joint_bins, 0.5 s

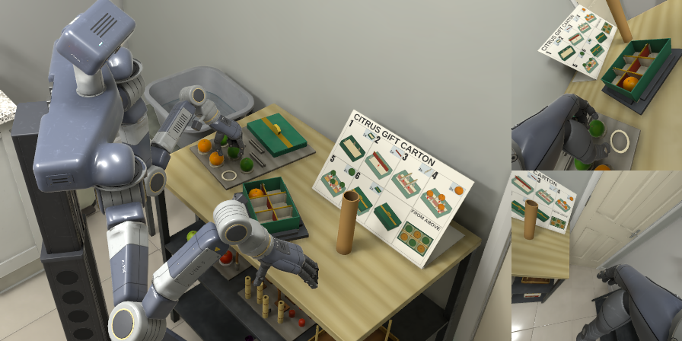R joints 83 67 -50 108 69 -97 8, 422 -408 1241, 0 0 -100, 100 0 0, 96, tips 15 -12 123, 21 106 124, 4 106 125, -13 107 122, -28 104 102. L joints -30 11 77 112 23 -96 -57, 389 332 1008, 1 0 -100, -97 26 -1, 30, tips 15 -15 125, 15 -78 125, 6 -43 73, -10 -41 64, -22 -39 57. Torso joints 749. Base. Camera 215 -1300 2335, 12 75 -65, 99 -15 0

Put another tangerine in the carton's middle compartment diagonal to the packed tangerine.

128 128 128 128 128 128 128 255 128 128 128 128 128 128 128 128 128 128 128 128 128 128 128 143 122 167 112 138 151 119 79 128 128 128 128 128 128 128 128 128 128 128 130 128 128 130 128 128 128 128
